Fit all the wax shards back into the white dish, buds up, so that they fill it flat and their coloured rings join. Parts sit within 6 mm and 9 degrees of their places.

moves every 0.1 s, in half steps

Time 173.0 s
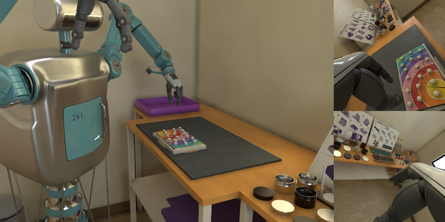C516 R468508389500600500591500458096t515488623i521606624m504606625e405516379 L510583586500600500436500576016t515475624i516431626m507457574e447485609

hold
hold
hold
hold
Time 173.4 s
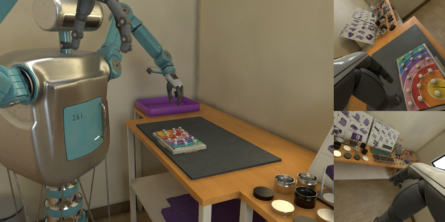C516 R468508389500600500591500458096t515488623i521606624m504606625e405516379 L510583586500600500436500576016t515475624i516431626m507457574e447485609

hold
hold
hold
hold
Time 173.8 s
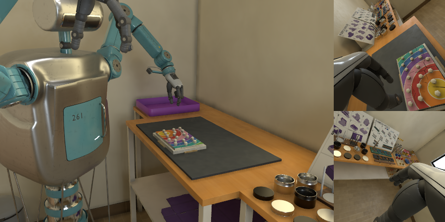C516 R468508389500600500591500458096t515488623i521606624m504606625e405516379 L510583586500600500436500576016t515475624i516431626m507457574e447485609

done
